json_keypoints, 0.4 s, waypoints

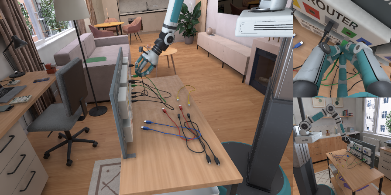R 638 266 1034, 53 46 -72, 29 -89 -35, 8, tips 0 -12 146, 12 -4 145, 7 9 145, -6 11 146, -12 -5 146. Base. Camera 108 1088 1410, 45 -75 -48, -88 -47 -9
{"arm": {"points": [574.9, 211.1, 1119.9, 634.4, 278.4, 1039.1, 642.5, 253.2, 1029.1], "thumb": [0.0, -11.8, 145.6], "index": [11.6, -3.9, 144.9], "middle": [6.9, 9.1, 145.1], "ring": [-6.4, 11.5, 146.1], "little": [-12.0, -5.1, 146.0]}, "base": [0.0, 0.0, 0.000]}

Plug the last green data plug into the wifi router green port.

{"arm": {"points": [589.7, 218.8, 1124.4, 642.5, 279.9, 1035.1, 647.2, 261.9, 1027.8], "thumb": [0.0, -10.8, 144.7], "index": [10.2, -3.7, 143.6], "middle": [5.5, 7.5, 143.8], "ring": [-5.3, 7.5, 143.9], "little": [-8.7, -3.0, 144.2]}, "base": [-0.3, 0.2, 0.000]}
